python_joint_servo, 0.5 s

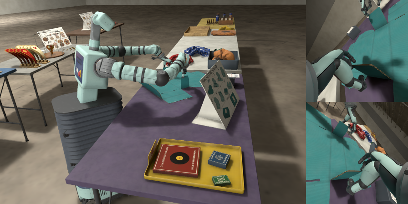R joints 73 54 -45 80 103 -65 3, 663 -165 98, 9 10 -99, 65 75 14, 36, tips 13 6 94, 13 74 96, 5 37 63. L joints 81 44 -56 68 100 -56 2, 698 105 69, 10 -10 -99, -67 73 -14, 28, tips 13 -11 90, 13 -67 91, 5 -37 62. Torso joints 154. Base. Camera -257 -1576 698, 38 82 -43, 89 -45 -6
right.servo_j([1.277, 0.945, -0.784, 1.403, 1.796, -1.130, 0.044])
right.gripper.move(0.036)
right.move_thumb(0.013, 0.006, 0.094)
right.move_index(0.013, 0.074, 0.096)
right.move_middle(0.005, 0.037, 0.063)
left.servo_j([1.416, 0.776, -0.983, 1.187, 1.738, -0.974, 0.032])
left.gripper.move(0.028)
left.move_thumb(0.013, -0.011, 0.090)
left.move_index(0.013, -0.067, 0.091)
left.move_middle(0.005, -0.037, 0.062)
torso.move(0.154)
base.move(0.000, 0.000, 0.000)

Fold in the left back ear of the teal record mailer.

right.servo_j([1.289, 0.941, -0.833, 1.597, 1.909, -1.276, 0.024])
right.gripper.move(0.038)
right.move_thumb(0.013, 0.005, 0.096)
right.move_index(0.013, 0.074, 0.097)
left.servo_j([1.452, 0.668, -0.940, 0.973, 1.814, -0.999, -0.146])
left.move_index(0.013, -0.068, 0.091)
left.move_middle(0.005, -0.036, 0.062)
